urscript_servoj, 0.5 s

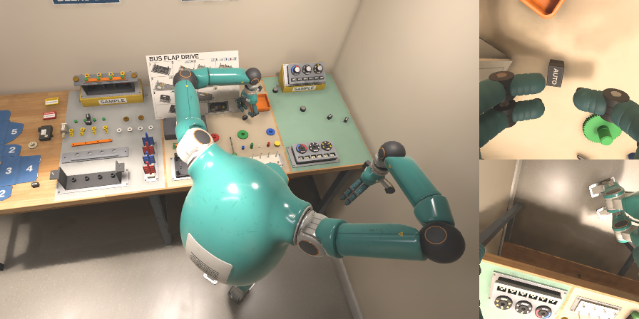R joints 2 132 20 126 -49 75 62, 290 -300 245, 0 0 -100, -93 36 0, 126, tips 0 -75 146, 12 74 147, -12 74 147. L joints 74 68 -68 93 -92 84 -60, 488 313 50, 0 2 -100, -18 -98 -2, 21, tips 0 20 130, 12 -18 131, -12 -19 130. Torso joints 485. Base. Camera -443 -192 1217, 49 26 -83, 58 -81 8
servoj([0.0406, 2.3101, 0.3432, 2.2063, -0.8513, 1.3036, 1.0833]) # right
rq_move(0) # right
set_thumb([0.000, -0.075, 0.146]) # right
set_index([0.012, 0.074, 0.147]) # right
set_middle([-0.012, 0.074, 0.147]) # right
servoj([1.2932, 1.1896, -1.1927, 1.6149, -1.6034, 1.4597, -1.0471]) # left
rq_move(213) # left
set_thumb([0.000, 0.020, 0.130]) # left
set_index([0.012, -0.018, 0.131]) # left
set_middle([-0.012, -0.019, 0.130]) # left
set_torso([0.485])
set_base([0.000, 0.000, 0.0000])

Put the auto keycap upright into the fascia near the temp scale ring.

servoj([0.0400, 2.3109, 0.3435, 2.2061, -0.8511, 1.3034, 1.0832]) # right
servoj([1.2817, 1.1975, -1.1938, 1.6064, -1.6066, 1.4487, -1.1367]) # left
rq_move(212) # left
set_thumb([0.000, 0.019, 0.129]) # left
set_index([0.012, -0.019, 0.131]) # left
set_base([0.000, 0.000, -0.0002])
